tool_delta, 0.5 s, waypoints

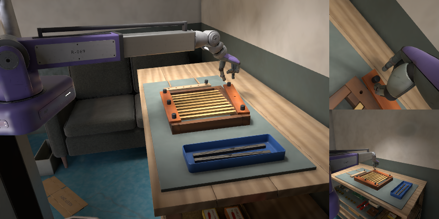R 278 415 1243, 0 100 0, 92 0 38, 17, tips 15 23 122, 15 73 123, 6 36 87, -8 32 78, -18 32 70. Base. Camera 521, -3 41 91, 100 7 0

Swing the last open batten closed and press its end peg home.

R500501527500500501487t500508500i501491500m501499500r500499499l500500500 B500500500
